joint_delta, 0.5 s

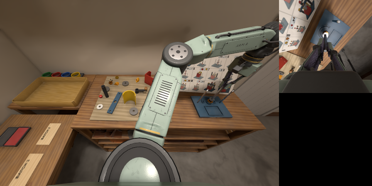R joints 16 112 90 67 -111 -98 -24, 606 -472 982, 0 0 -100, -87 -50 0, 10. Torso joints 611. Base. Head 0 49. Camera 234 0 1338, 66 0 -75, 0 -100 0

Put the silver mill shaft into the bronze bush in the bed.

R497494501509504506496490
